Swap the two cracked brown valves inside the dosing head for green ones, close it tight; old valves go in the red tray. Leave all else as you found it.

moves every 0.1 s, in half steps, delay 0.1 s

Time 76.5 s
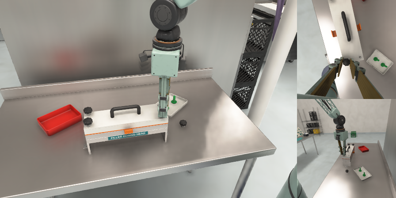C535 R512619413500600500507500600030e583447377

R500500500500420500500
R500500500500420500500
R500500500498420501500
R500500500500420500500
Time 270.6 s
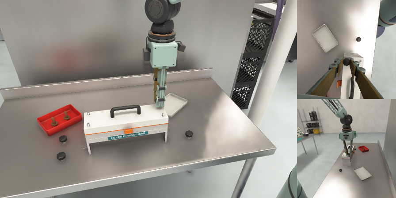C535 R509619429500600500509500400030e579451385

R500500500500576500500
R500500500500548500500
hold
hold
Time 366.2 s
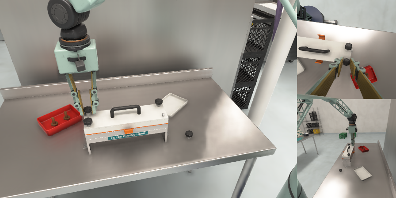C535 R443619414500600500401500486030e539475381

R500500500500580500500
R500500500500580500500
R500500500500582500500
R500500500500582500500
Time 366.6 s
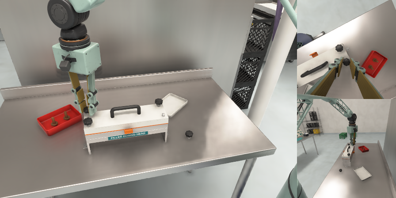C535 R443619414500600500410500544030e539475381

R500500500500580500500
R500500500500580500500
R500500500500582500500
R500500500500582500500
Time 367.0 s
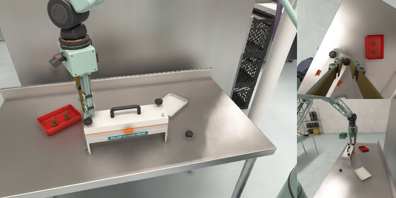C535 R443619414500600500451500587030e539475381

R500500500500580500500
R500500500500580500500
R500500500500582500500
R500500500500582500500
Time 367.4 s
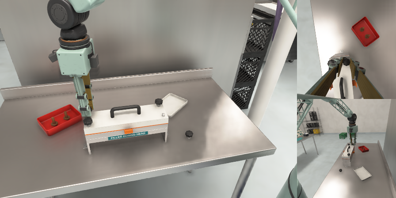C535 R443619414500600500510500600030e539475381

R500500500500580500500
R500500500500580500500
R500500500500582500500
R500500500500582500500
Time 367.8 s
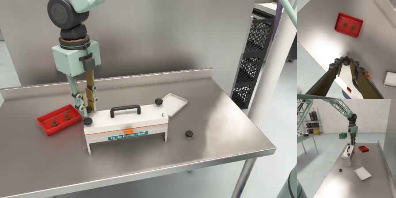C535 R443619414500600500565500576030e539475381

R500500500500580500500
R500500500500580500500
R500500500500580500500
R500500500500582500500
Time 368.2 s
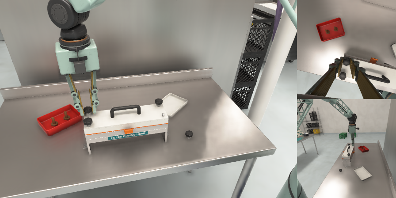C535 R443619414500600500596500526030e539475381

R500500500500582500500
R500500500500580500500
R500500500500580500500
R500500500500582500500
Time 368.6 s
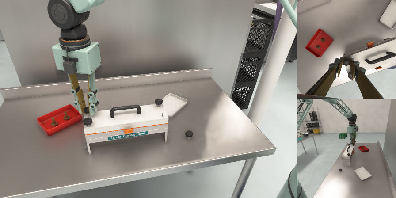C535 R443620414500600500594500467030e539475381

R500500500500582500500
R500500500500580500500
R500500500500580500500
R500500500500582500500
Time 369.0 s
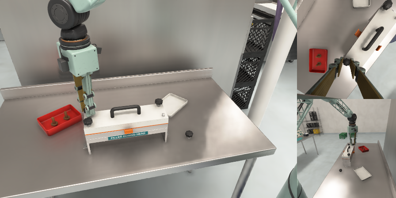C535 R443620414500600500559500419030e539475381

R500500500500582500500
R500500500500580500500
R500500500500574500500
R500500500500548500500
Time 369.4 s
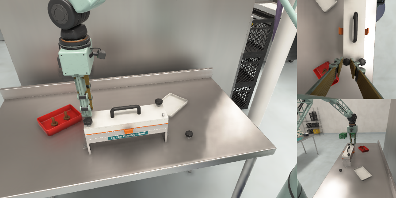C535 R443620414500600500503500400030e539475381

R500500500500518500500
hold
hold
R500500500500466500510
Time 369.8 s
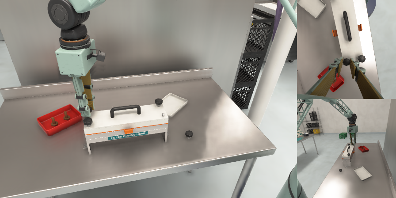C535 R443620414500600500488500401030e539475381

R500500500500434500508
R500500500500420500500
R500500500500420500500
R500500500500420500500
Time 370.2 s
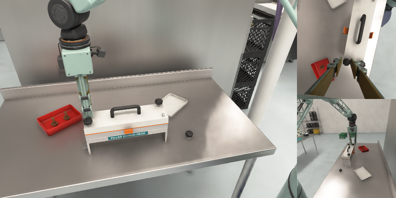C535 R443620414500600500534500406038e539475381

R500500500500420500500
R500500500500420500500
R500500500500420500500
R500500500500420500500
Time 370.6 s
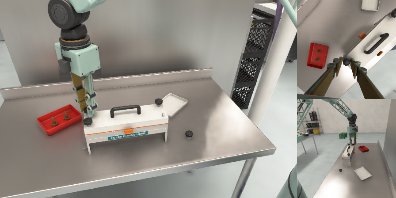C535 R443620414500600500581500441038e539475381

R500500500500420500500
R500500500500420500500
R500500500500420500500
R500500500500420500500
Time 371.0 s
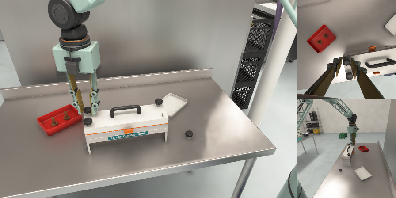C535 R443620414500600500600500497038e539475381

R500500500500420500500
R500500500500420500500
R500500500500420500500
R500500500502420499500
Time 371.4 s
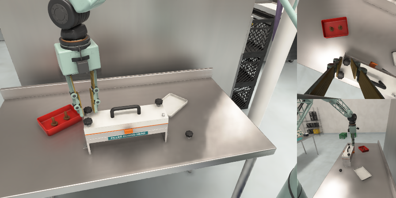C535 R443620414500600500584500554038e539475381

R500500500502420499500
R500500500500422500500
R501500502500422500500
R500500500500420500500
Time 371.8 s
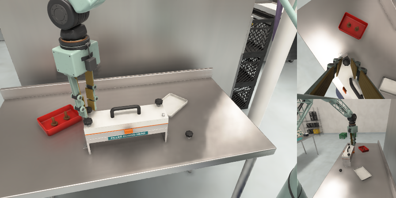C535 R443620414500600500539500592038e539475381

R499500498500420500500
R500500500500420500500
R500500500500420500500
R500500500500420500500
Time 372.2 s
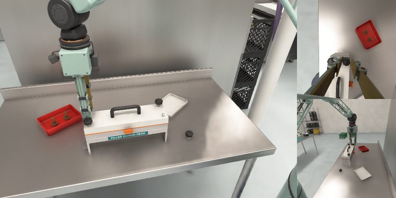C535 R443620414500600500481500598038e539475381

R500500500500420500500
R500500500500420500500
R500500500500420500500
R500500500500420500500
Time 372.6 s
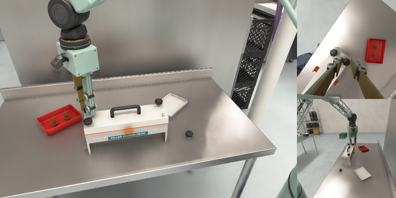C535 R443620414500600500429500570038e539475381

R500500500500420500500
R500500500500420500500
R500500500500420500500
R500500500500420500500
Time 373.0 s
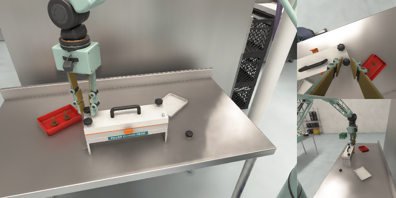C535 R443620414500600500402500517038e539475381

R500500500500422500500
R500500500500420500500
R500500500500420500500
R500500500500420500500
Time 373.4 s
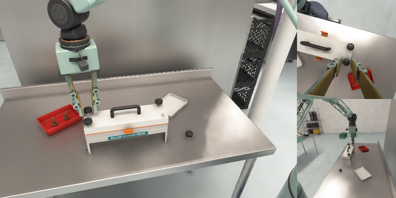C535 R443620414500600500409500459038e539475381

R500500500500432500462
R500500500500486500500
R500500500500546500500
R500500500500576500500
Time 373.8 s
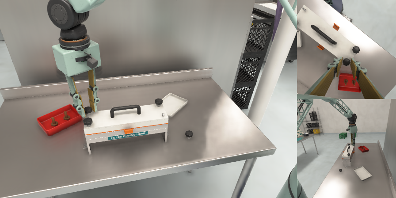C535 R443620414500600500423500436032e539475381

R500500500500582500500
R500500500500582500500
R500500500500582500500
R500500500500580500500
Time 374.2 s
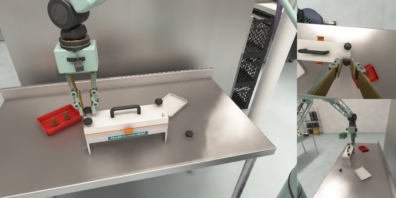C535 R443620414500600500400500491030e539475381

R500500500500580500500
R500500500500580500500
R500500500500580500500
R500500500500580500500
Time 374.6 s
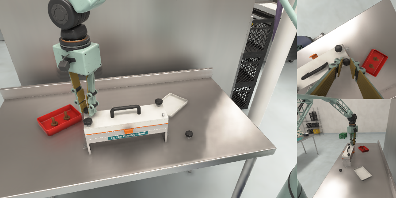C535 R443620414500600500413500549030e539475381

R500500500500580500500
R500500500500580500500
R500500500500580500500
R500500500500580500500
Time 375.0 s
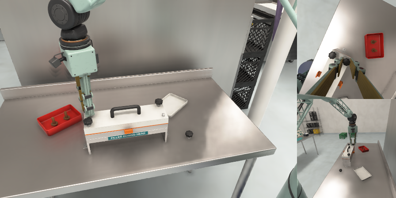C535 R443620414500600500455500589030e539475381

R500500500500580500500
R500500500500580500500
R500500500500580500500
R500500500500580500500
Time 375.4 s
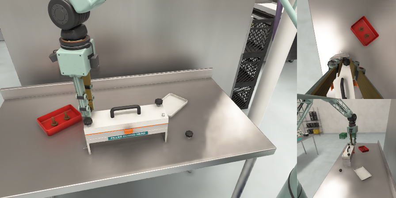C535 R443620414500600500513500599030e539475381

R500500500500580500500
R500500500500580500500
R500500500500580500500
R500500500500580500500
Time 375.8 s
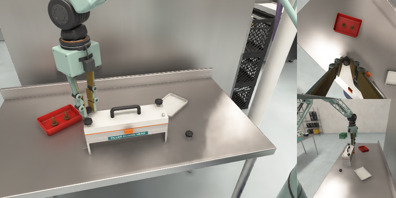C535 R443620414500600500567500574030e539475381

R500500500500580500500
R500500500500580500500
R500500500500580500500
R500500500500580500500
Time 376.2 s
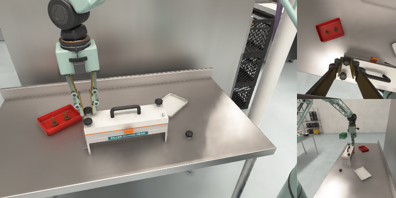C535 R443620414500600500597500524030e539475381

R500500500500580500500
R500500500500580500500
R500500500500580500500
R500500500500580500500
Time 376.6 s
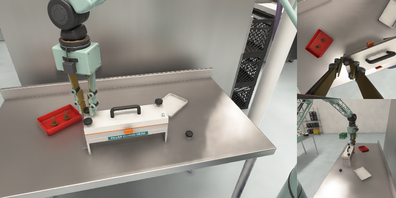C535 R443620414500600500594500465030e539475381

R500500500500580500500
R500500500500580500500
R500500500500580500500
R500500500500580500500
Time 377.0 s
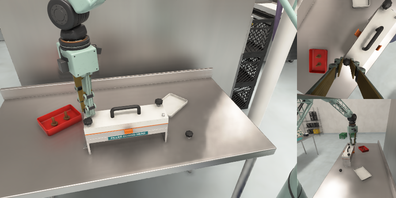C535 R443620414500600500558500419030e539475381

R500500500500580500500
R500500500500580500500
R500500500500574500500
R500500500500546500500
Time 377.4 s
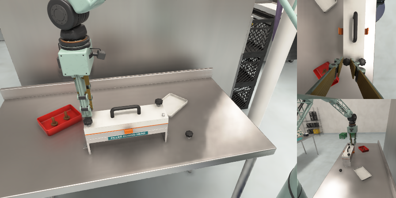C535 R443620414500600500502500400030e538475381

R500500500500518500500
hold
hold
R500500500500466500510
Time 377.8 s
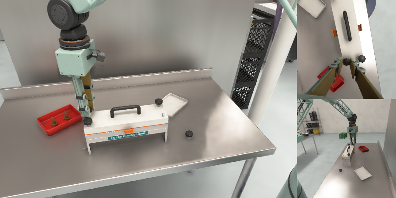C535 R443620414500600500488500401030e538475381

R500500500500430500508
R500500500500416500500
R500500500500418500500
R500500500500418500500
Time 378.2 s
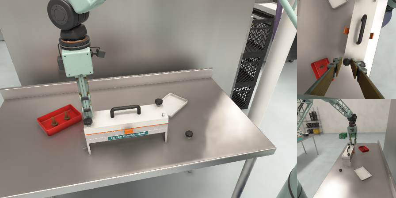C535 R443620414500600500535500406038e538475381

R500500500500416500500
R500500500500418500500
R500498500500418500500
R500500500500416500500
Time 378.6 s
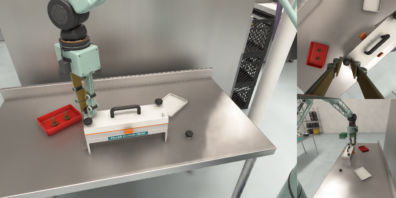C535 R443620414500600500583500444038e539475381

R500500500500418500500
R500500500500418500500
R500500500500418500500
R500500500500418500500
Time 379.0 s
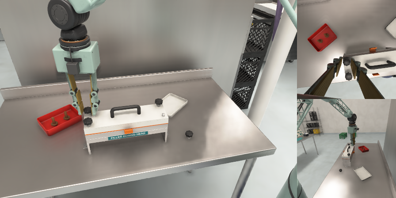C535 R443620414500600500600500503038e539475381

R500500500500418500500
R500500500500418500500
R500500500500416500500
R500500500500416500500
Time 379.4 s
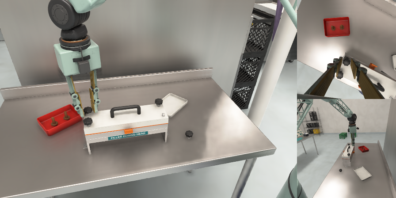C535 R443620414500600500580500560038e539475381

R500500500500418500500
R500500500500418500500
R500500500502418499500
R500500500502418499500
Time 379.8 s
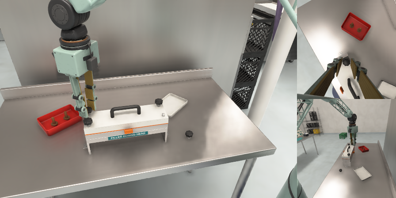C535 R443620414500600500530500595038e539475381

R500500500500418500500
R501500502500418500500
R500500500500418500500
R499500498500418500500
